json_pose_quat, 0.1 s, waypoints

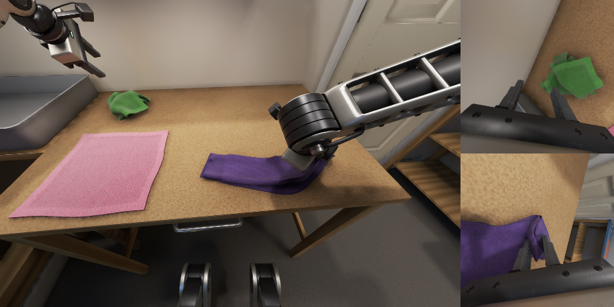R 386 -203 144, 46 -49 -74, 51 -54 67, 22. L 642 409 266, 66 7 -75, -71 -25 -66, 55. Base. Head 0 47. Camera 120 0 422, 68 0 -73, 0 -100 0
{"right": {"position": [0.386, -0.203, 0.144], "rotation": [0.334, 0.867, 0.346, 0.132], "gripper": 0.022}, "left": {"position": [0.642, 0.409, 0.266], "rotation": [0.241, -0.747, 0.561, -0.263], "gripper": 0.055}, "base": [0.000, 0.000, 0.000], "head": [0.000, 0.820]}

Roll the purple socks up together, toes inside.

{"right": {"position": [0.376, -0.193, 0.174], "rotation": [0.286, 0.884, 0.352, 0.115], "gripper": 0.027}, "left": {"position": [0.642, 0.409, 0.265], "rotation": [0.241, -0.747, 0.562, -0.261]}}
